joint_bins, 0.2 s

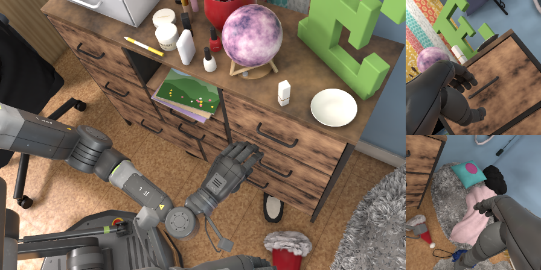R joints 101 47 -92 125 -126 82 -99, 487 -144 284, 0 0 -100, 100 0 0, 96, tips 15 -12 123, 21 106 124, 4 106 125, -13 107 122, -28 104 102. L joints 34 5 -57 76 -69 -85 92, 590 107 125, 68 46 -57, -49 -29 -82, 44, tips 15 -17 125, 21 -76 126, 4 -77 125, -12 -77 122, -27 -80 109. Torso joints 178. Camera 527 -201 911, -4 47 -88, 96 -22 -16

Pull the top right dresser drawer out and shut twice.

128 128 128 128 128 128 128 255 128 128 128 128 128 128 128 128 128 128 128 128 128 128 128 132 122 126 107 117 124 145 118 128 128 128 128 128 128 128 128 128 128 128 128 128 128 128 128
